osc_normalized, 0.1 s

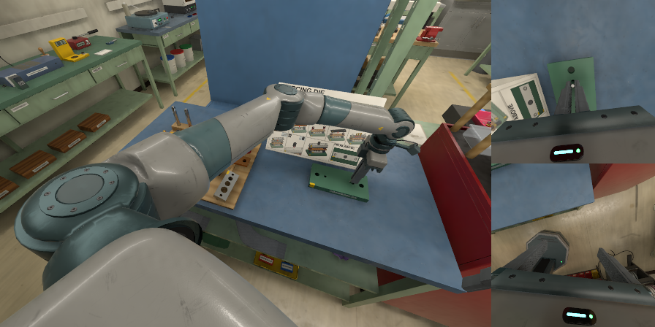R 439 -284 233, 0 0 -100, 0 -100 0, 128. L 724 31 55, 0 0 -100, -92 -38 0, 9. Base. Head 42 48. Camera 115 50 641, 49 45 -75, 67 -74 0

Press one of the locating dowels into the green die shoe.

[0.000, 0.000, 0.000, 0.000, 0.000, 0.000, -1.00, 0.001, 0.000, 0.020, 0.000, 0.000, 0.000, 1.00, 0.000, 0.000, 0.000, 0.000, 0.000]
